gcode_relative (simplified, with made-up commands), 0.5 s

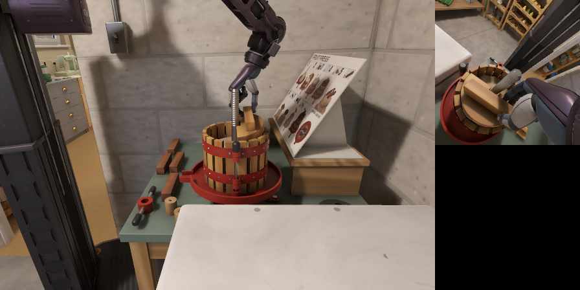R 502 -284 259, 21 -14 -97, -91 34 -25, 17, tips 12 24 104, 20 54 105, 5 54 105, -8 36 47, -18 35 43. Base. Camera 239 -871 423, 27 89 -38, 95 -30 -3

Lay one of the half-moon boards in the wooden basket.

G91 G1 X-0.8 Y0.1 Z-39.4 A1.4 B-1.7 C0.4 S2.0
